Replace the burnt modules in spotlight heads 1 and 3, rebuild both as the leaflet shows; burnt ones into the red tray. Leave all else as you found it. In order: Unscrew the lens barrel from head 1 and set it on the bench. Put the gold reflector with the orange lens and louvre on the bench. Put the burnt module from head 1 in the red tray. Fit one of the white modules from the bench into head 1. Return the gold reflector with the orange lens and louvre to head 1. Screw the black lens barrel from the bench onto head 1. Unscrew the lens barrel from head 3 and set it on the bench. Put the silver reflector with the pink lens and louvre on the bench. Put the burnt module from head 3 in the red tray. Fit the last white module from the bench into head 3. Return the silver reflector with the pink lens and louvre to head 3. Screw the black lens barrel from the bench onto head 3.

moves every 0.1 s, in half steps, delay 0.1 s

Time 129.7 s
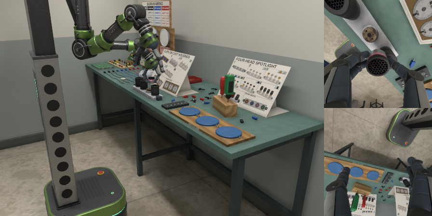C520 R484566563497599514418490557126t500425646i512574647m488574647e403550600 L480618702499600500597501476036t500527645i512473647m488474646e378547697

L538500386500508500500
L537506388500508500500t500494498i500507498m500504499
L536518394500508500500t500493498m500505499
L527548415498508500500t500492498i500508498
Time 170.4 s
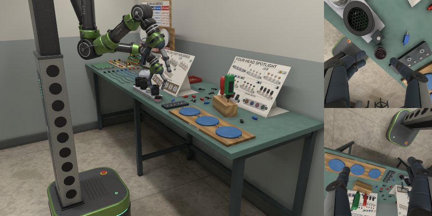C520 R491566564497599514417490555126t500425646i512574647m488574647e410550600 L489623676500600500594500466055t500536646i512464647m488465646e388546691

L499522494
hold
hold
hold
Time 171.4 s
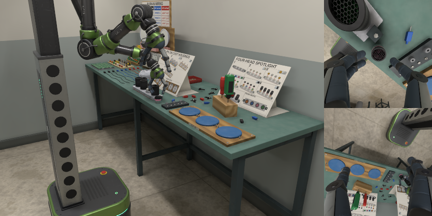C520 R491566564497599514417490555126t500425646i512574647m488574647e410550600 L490630675500600500594500465055t500536646i512464647m488465646e393545690

L500562500
L498552500
L496534501
L496518501
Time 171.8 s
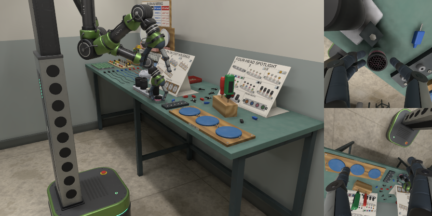C520 R491566564497599514417490555126t500425646i512574647m488574647e410550600 L491640674499600500594500465055t500536646i512464647m488465646e400542689

hold
hold
hold
Lt500496500i500504500m500504501
Lt500488500i500512500m500512501
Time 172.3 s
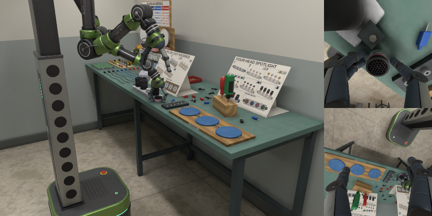C520 R491566564497599514417490555126t500425646i512574647m488574647e410550600 L490643674500600499594500465055t500536646i512464647m488465646e401542689

Li500512500m500512500
Lt500496499i500503499m500503499
Lt500494498i500505498m500504498
L498498500t500491497i500507498m500506498
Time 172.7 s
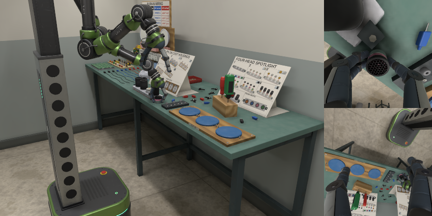C520 R491566564497599514417490555126t500425646i512574647m488574647e410550600 L490643674500600500594500465037t500528646i512473647m488473647e401542689

L498494500
L498472500i500507499
L498448500
L498418500
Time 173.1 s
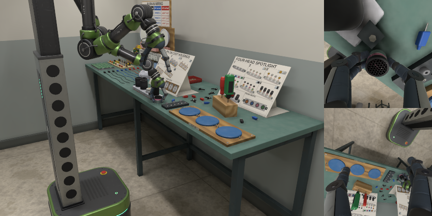C520 R491566564497599514417490555126t500425646i512574647m488574647e410550600 L491643674500600500594500465035t500526645i512473646m488474646e401542689

L497398503
L490392517
L484398537500502502500
L475424566
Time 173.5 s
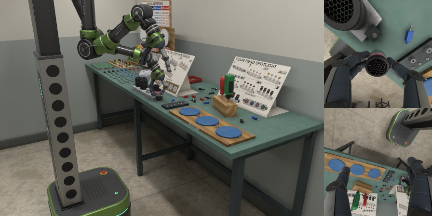C520 R491566564497599514417490555126t500425646i512574647m488574647e410550600 L491631674500600499594500465035t500526645i512473646m488474646e392545690

L468452588
L461478602
L459490609
L459496611
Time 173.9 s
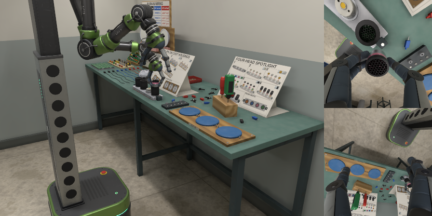C520 R491566564497599514417490555126t500425646i512574647m488574647e410550600 L486619686499600500593500464035t500526645i512473646m488474646e385547693

L457498611502502501500
L459500611
L458504607
L464526591
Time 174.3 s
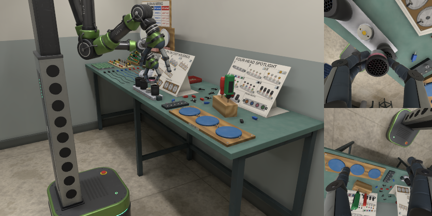C520 R491566564497599514417490555126t500425646i512574647m488574647e410550600 L480618704499600500593501464035t500526645i512473646m488474646e380548696

L471550569
L483564541
L491560521
L498540507
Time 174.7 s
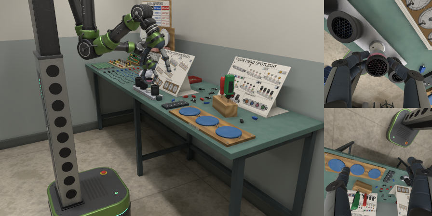C520 R491566564497599514417490555126t500425646i512574647m488574647e410550600 L475623716499600500593501463035t500526645i512473646m488474646e379548698

hold
hold
hold
hold
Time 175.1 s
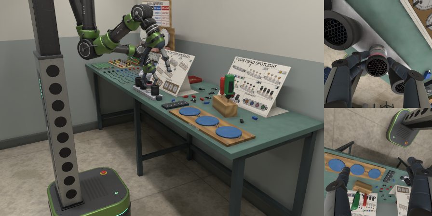C520 R491566564497599514417490555126t500425646i512574647m488574647e410550600 L475630718498600500593502463035t500526645i512473646m488474646e381548699

L496502499
L496506499
L496510499
L496512501
L498512500
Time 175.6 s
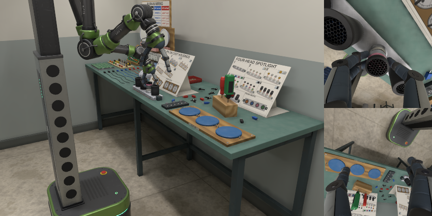C520 R491566564497599514417490555126t500425646i512574647m488574647e410550600 L475631718498600500593502463035t500526645i512473646m488474646e381548699

L498512500
L498510500
hold
L498498500
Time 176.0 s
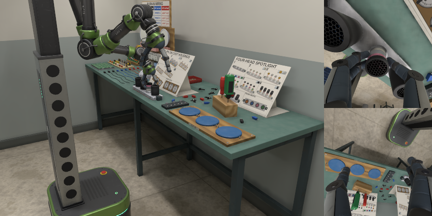C520 R491565564497599514417490555126t500425646i512574647m488574647e410550600 L475632718499600500593501463035t500526645i512473646m488474646e381548699

hold
hold
hold
Li500508498
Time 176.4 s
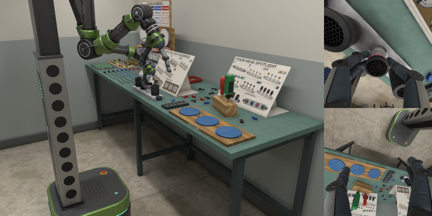C520 R491566564497599514417490555126t500425646i512574647m488574647e410550600 L475632718498600500593502463035t500526644i512473646m488474646e381548699

hold
L496500499t500496500i500505499m500503500
Lt500499500i500501500m500501500
Lt500501500i500499500m500499500
Lt500502500i500497500m500497500
Lt500503500i500496500m500496500
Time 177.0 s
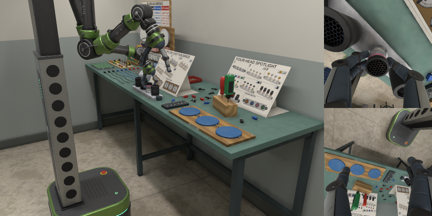C520 R491566564497599514417490555126t500425646i512574647m488574647e410550600 L475632718499600500593501463037t500527645i512472647m488473646e381548699

Lt500506500i500494500m500494500
L498498500t500508500i500494500m500493500
Li500495500
hold
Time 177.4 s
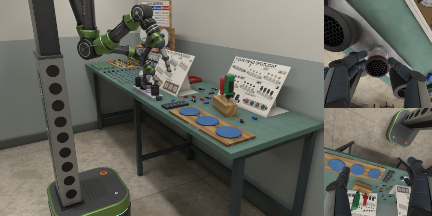C520 R491566564497599514417490555126t500425646i512574647m488574647e410550600 L475632718498600500593502463048t500533645i512467647m488467646e381548699

hold
L498490500
L498466500
L498440500
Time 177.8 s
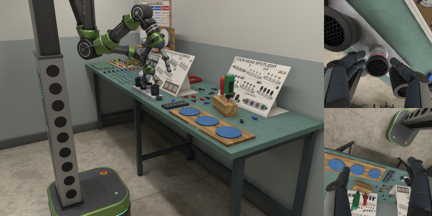C520 R491566564497599514417490555126t500425646i512574647m488574647e410550600 L475632718498600500593502463055t500536645i512464647m488465646e381548699

L498416500
L493410514500496502500
L487418548500488502500
L478442586500478502500
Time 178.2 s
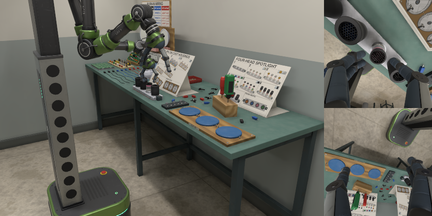C520 R491566564497599514417490555126t500425646i512574647m488574647e410550600 L474619719499600501593502464055t500536645i512464647m488465646e378549698

L471474618500470500500
L465498636500466500500
L463514645500464500500
L464518647500462500500
